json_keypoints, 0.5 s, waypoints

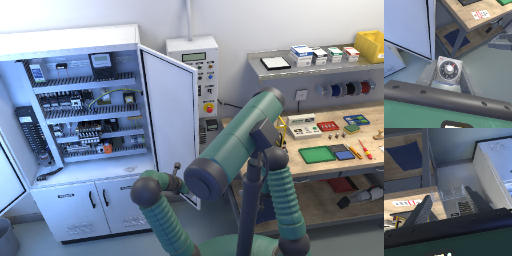R 519 -170 1020, 66 9 -74, -14 99 -1, 74. L 487 141 1142, 50 -45 -74, -67 -75 0, 48. Base. Camera -511 214 2259, 79 -8 -60, -12 -99 -3
{"right": {"points": [439.5, -180.6, 1109.2, 525.5, -216.5, 1020.2, 512.3, -123.3, 1019.7]}, "left": {"points": [426.8, 195.0, 1231.4, 464.4, 116.0, 1142.5, 509.4, 166.6, 1142.4]}, "base": [0.0, 0.0, 0.000]}

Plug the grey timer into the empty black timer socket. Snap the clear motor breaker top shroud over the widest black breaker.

{"right": {"points": [439.3, -181.0, 1109.3, 525.0, -214.4, 1020.2, 512.5, -126.0, 1019.8]}, "left": {"points": [426.6, 194.6, 1231.8, 465.8, 117.6, 1142.8, 507.6, 164.5, 1142.8]}, "base": [-37.1, 103.8, -0.004]}
